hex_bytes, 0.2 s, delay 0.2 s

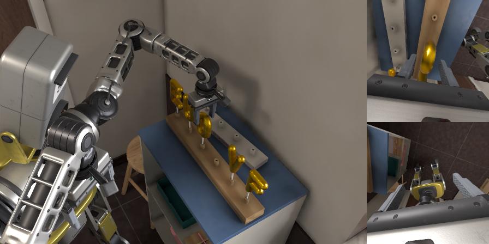R -196 693 421, 0 100 0, -47 0 -88, 110. L 72 934 904, 0 100 0, -86 0 -51, 52. Base. Camera 1144, 0 73 69, 100 0 0

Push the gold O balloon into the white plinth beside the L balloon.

8008008008008008000007F580585F800800800A1D800800800
